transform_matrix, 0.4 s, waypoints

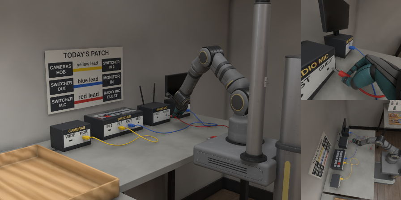R 605 -232 48, 63 0 -77, 0 -100 0, 2, tips 17 29 104, 13 50 105, 5 38 52. Base. Camera -601 1242 522, 67 -71 -20, -73 -69 0
matrix: 0.773 0.002 0.634 0.605 0.001 -1.000 0.002 -0.232 0.634 -0.001 -0.773 0.048; gripper: 0.002; thumb: 0.017 0.029 0.104; index: 0.013 0.050 0.105; middle: 0.005 0.038 0.052
base: 0.000 0.000 0.000

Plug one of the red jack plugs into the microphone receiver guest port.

matrix: 0.775 0.125 0.619 0.604 0.097 -0.992 0.079 -0.233 0.625 -0.001 -0.781 0.048; gripper: 0.000; thumb: 0.015 0.038 0.101; index: 0.015 0.041 0.102; middle: 0.005 0.038 0.053
